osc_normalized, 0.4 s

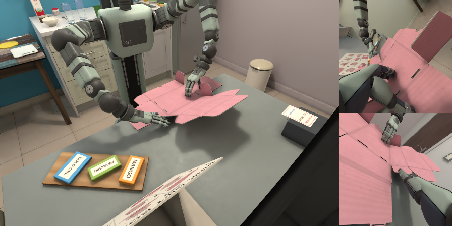R 610 -149 815, 4 14 -99, 36 92 14, 24, tips 48 87 62, 21 120 82, 3 129 86, -15 122 82. L 491 151 833, 10 -1 -99, -24 97 -3, 81, tips 12 10 102, 18 -89 104, 4 -85 106, -10 -90 102. Base. Camera 1153 -326 1379, -68 35 -65, 47 88 -3

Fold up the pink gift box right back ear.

[-0.147, 0.086, 0.276, -0.228, 0.066, 0.256, 0.41, -0.007, -0.001, 0.005, 0.005, -0.008, 0.002, 0.000, 0.000, 0.000, 0.000, 0.000, 0.000, 0.000, 0.000, 0.000, 0.000, 0.000, 0.000, -0.73, 0.007, 0.000, 0.001, 0.000, 0.000, 0.000, -0.009, -0.026, -0.003, 0.000, 0.000, 0.000, 0.000, 0.000, 0.000]
